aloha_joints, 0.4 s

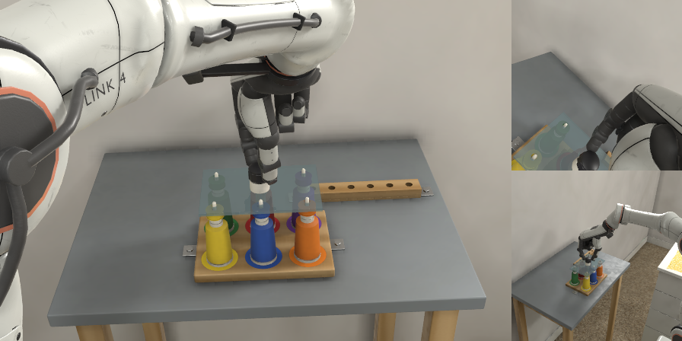R joints 26 10 97 17 56 -71, 639 -165 155, 0 1 -100, 97 25 0, 9, tips 14 45 176, 28 89 178, 10 63 99, -14 59 88, -31 58 79. Torso joints 342. Camera -87 -207 627, 83 6 -55, 4 -100 -5
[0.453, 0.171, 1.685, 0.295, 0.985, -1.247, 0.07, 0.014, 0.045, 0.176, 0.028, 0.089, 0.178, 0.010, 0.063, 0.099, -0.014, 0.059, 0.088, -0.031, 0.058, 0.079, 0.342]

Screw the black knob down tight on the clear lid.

[0.453, 0.170, 1.685, 0.294, 0.985, -1.245, 0.10, 0.022, 0.040, 0.177, 0.022, 0.093, 0.179, 0.010, 0.063, 0.098, -0.014, 0.059, 0.087, -0.031, 0.058, 0.080, 0.342]
